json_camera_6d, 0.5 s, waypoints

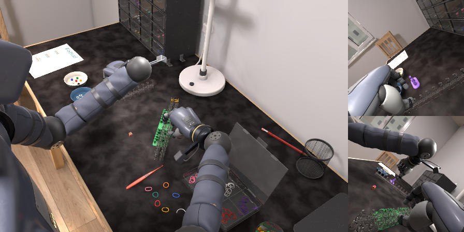R -17 35 1092, -37 23 90, -46 -88 4, 13, tips 15 27 124, 15 67 125, 6 44 74, -10 40 66, -21 39 59. L -189 -108 1210, -20 56 81, 58 73 -36, 11, tips 15 -29 124, 15 -65 125, 6 -44 74, -10 -40 66, -21 -39 60. Camera 850, 5 -72 -69
{"right": {"position": [-0.017, 0.035, 1.092], "rotation": [-0.805, 0.405, -0.433, -0.464, -0.885, 0.037], "gripper": 0.013, "thumb": [0.015, 0.027, 0.124], "index": [0.015, 0.067, 0.125], "middle": [0.006, 0.044, 0.074], "ring": [-0.010, 0.040, 0.066], "little": [-0.021, 0.039, 0.059]}, "left": {"position": [-0.189, -0.108, 1.210], "rotation": [0.789, -0.397, 0.469, 0.581, 0.729, -0.361], "gripper": 0.011, "thumb": [0.015, -0.029, 0.124], "index": [0.015, -0.065, 0.125], "middle": [0.006, -0.044, 0.074], "ring": [-0.010, -0.040, 0.066], "little": [-0.021, -0.039, 0.060]}}

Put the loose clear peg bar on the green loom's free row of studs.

{"right": {"position": [-0.018, 0.069, 1.127], "rotation": [-0.806, 0.403, -0.434, -0.463, -0.886, 0.037], "gripper": 0.014, "thumb": [0.015, 0.026, 0.125], "index": [0.015, 0.067, 0.126], "middle": [0.006, 0.043, 0.074], "ring": [-0.010, 0.040, 0.067], "little": [-0.021, 0.039, 0.059]}, "left": {"position": [-0.192, -0.067, 1.254], "rotation": [0.790, -0.395, 0.469, 0.580, 0.730, -0.362], "gripper": 0.011, "thumb": [0.015, -0.028, 0.124], "index": [0.015, -0.066, 0.125], "middle": [0.006, -0.043, 0.074], "ring": [-0.010, -0.041, 0.065], "little": [-0.021, -0.039, 0.060]}}
